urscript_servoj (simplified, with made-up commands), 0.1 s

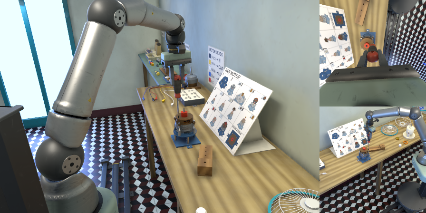R joints 27 27 9 78 -4 75 -49, 567 -202 299, 0 0 -100, -52 86 0, 29. Torso joints 507. Base. Camera -439 -409 610, 89 25 -38, 25 -97 -7
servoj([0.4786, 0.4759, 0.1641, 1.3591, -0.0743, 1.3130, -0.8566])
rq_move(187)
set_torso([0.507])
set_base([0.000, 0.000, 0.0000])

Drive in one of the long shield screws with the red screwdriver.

servoj([0.5615, 0.4840, 0.2852, 1.3631, -0.1328, 1.3149, -1.2792])
rq_move(207)
